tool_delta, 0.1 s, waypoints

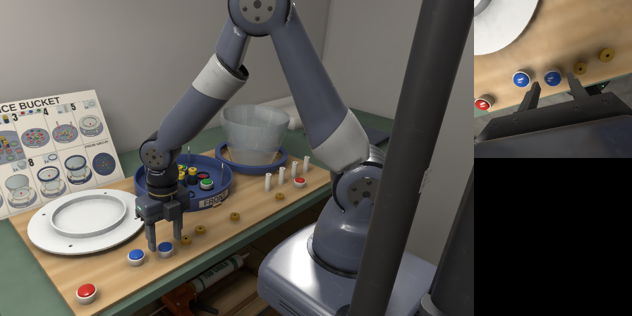R -140 529 678, 0 100 -1, 74 1 67, 55. Base. Camera 583, 2 42 91, 100 -4 0

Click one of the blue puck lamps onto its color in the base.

R501499517 B501499500
